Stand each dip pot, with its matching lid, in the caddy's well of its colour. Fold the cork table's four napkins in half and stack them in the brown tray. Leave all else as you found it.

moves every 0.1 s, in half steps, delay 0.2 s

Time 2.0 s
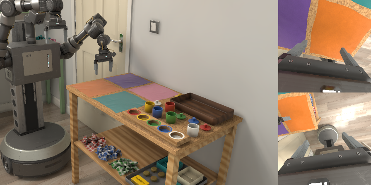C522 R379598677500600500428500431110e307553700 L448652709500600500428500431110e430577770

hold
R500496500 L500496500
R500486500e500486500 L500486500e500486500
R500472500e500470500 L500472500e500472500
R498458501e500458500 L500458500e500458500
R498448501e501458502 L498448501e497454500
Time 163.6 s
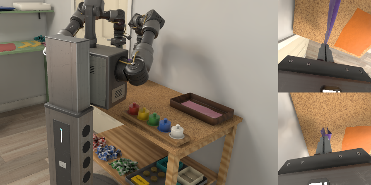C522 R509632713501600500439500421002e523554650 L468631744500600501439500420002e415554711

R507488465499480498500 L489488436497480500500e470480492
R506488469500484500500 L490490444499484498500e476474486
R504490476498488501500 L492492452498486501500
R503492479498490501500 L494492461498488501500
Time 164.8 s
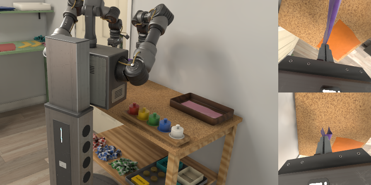C522 R512627700501600499460500408002e532546640 L464627720499600500460499408002e404545708

hold
hold
hold
B500500496
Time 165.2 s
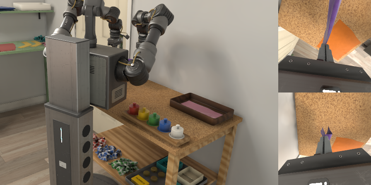C522 R512627700501600499460500408002e532546640 L464627720499600500460499408002e404545708

B500500487
B500500475
R505500496 B500500463
L504500499 B500500452
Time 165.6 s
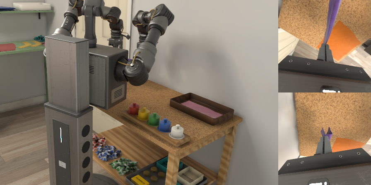C522 R514627698501600499458500409002e533546639 L467627720500600499458499409002e405545708

B500500443
B500500435
B500500429
L500498497 B500500424
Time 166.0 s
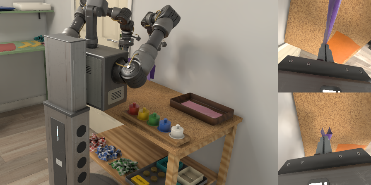C522 R530627685500600499445500416002e539546625 L487627714499600499445499416002e422546712

R503500497 B500500422
B500500420
L500500500 B500500421
R499498498 B500500424
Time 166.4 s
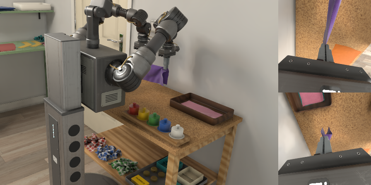C522 R549627661500600499428500431002e544546601 L513627699499600500428499431002e449545712

B500500428
B500500435
B500500443
B500500453
